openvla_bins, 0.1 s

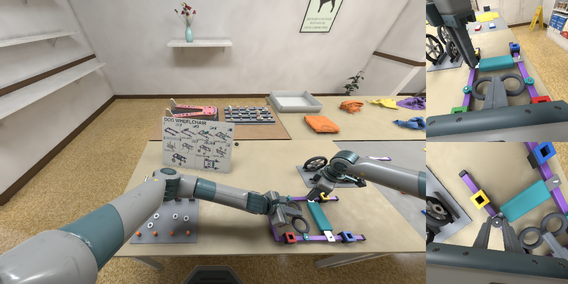R 485 263 698, 0 73 68, -68 50 -54, 27. L 381 321 634, 87 35 34, 1 68 -73, 0. Base. Head 0 43. Camera 712, 0 -73 -68

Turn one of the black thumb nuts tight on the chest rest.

128 128 128 128 128 128 75 128 128 128 128 128 128 0 128 128 128 128 128
